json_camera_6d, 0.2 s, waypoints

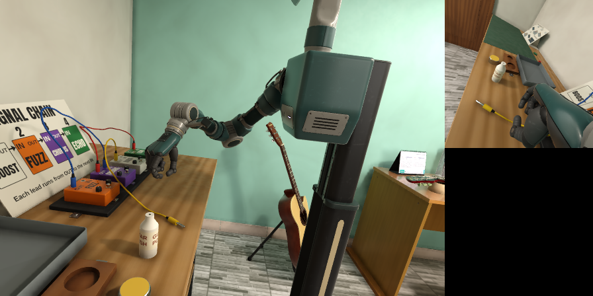R -173 90 710, -5 99 14, -52 9 -85, 7, tips 18 31 106, 18 63 108, 6 44 74, -10 41 66, -22 40 59. Base. Camera 399, 12 -96 -26
{"arm": {"position": [-0.173, 0.090, 0.710], "rotation": [0.855, 0.113, -0.505, -0.515, 0.092, -0.852], "gripper": 0.007, "thumb": [0.018, 0.031, 0.106], "index": [0.018, 0.063, 0.108], "middle": [0.006, 0.044, 0.074], "ring": [-0.010, 0.041, 0.066], "little": [-0.022, 0.040, 0.059]}, "base": [0.000, 0.000, 0.000]}

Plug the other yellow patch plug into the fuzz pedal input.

{"arm": {"position": [-0.158, 0.129, 0.688], "rotation": [0.814, -0.048, -0.579, -0.571, 0.115, -0.813], "gripper": 0.007, "thumb": [0.018, 0.030, 0.107], "index": [0.018, 0.063, 0.108], "middle": [0.006, 0.044, 0.074], "ring": [-0.010, 0.041, 0.066], "little": [-0.021, 0.040, 0.059]}, "base": [0.000, 0.000, 0.000]}
